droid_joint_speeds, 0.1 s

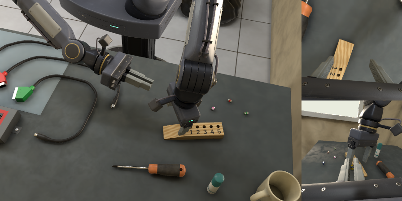R joints -11 80 40 74 57 23 38, 465 332 131, -4 98 -17, 98 7 21, 8. L joints 32 39 10 72 -22 70 -63, 492 437 64, -9 -12 -99, -72 -67 15, 84. Torso joints 466. Camera 924 528 779, -52 -21 -83, -41 91 3

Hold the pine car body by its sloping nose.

[-0.10, -0.10, -0.13, -0.02, 0.19, -0.08, 0.48, 1.00, -0.04, 0.00, 0.03, 0.11, -0.28, -0.28, -0.42, 0.23, 0.000]
